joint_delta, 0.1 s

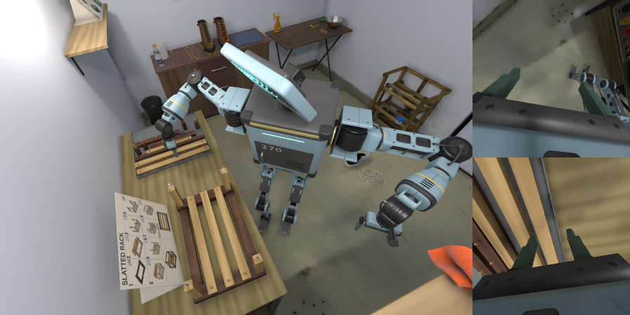R joints 97 126 -108 110 87 -66 -150, 118 -644 106, 0 0 -100, 73 68 0, 55. L joints 116 101 -117 134 -103 79 -145, 263 437 134, 0 -1 -100, 0 -100 1, 110. Torso joints 484. Base. Camera 753 118 1084, -56 -31 -77, -38 92 -9

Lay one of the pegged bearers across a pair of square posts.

R501500499497501501497500 L500501501503499501503500 B480480500
